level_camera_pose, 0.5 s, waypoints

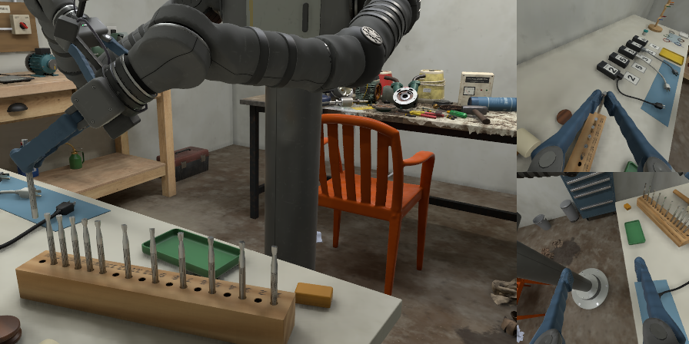R -270 116 976, 68 66 -31, -51 12 -85, 124. L -301 168 601, -83 56 6, 7 0 100, 6. Camera 367, 0 30 95, 100 0 0
R433529494568566469449512415124 L425542400417556506507500600006

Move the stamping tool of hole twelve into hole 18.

L425557400417556506507500600000
